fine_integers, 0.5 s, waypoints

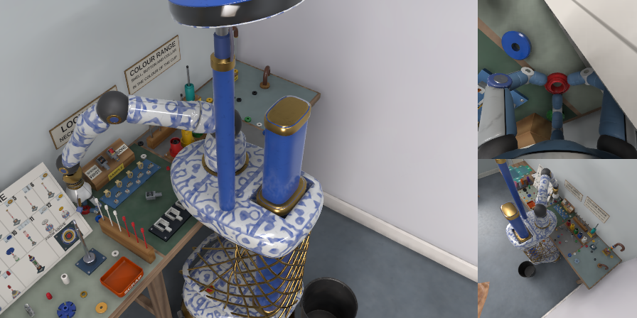R 452 338 -1, 0 0 -100, 92 38 0, 35, tips 0 -26 132, 22 13 132, -21 12 132. Base. Camera -625 876 1376, 40 -56 -72, -81 -58 0
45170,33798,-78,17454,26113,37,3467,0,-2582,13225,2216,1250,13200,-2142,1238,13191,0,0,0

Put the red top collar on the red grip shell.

44925,32601,5307,17102,26332,78,1967,0,-2354,13160,1756,977,13006,-1747,1047,13001,-8,15,0
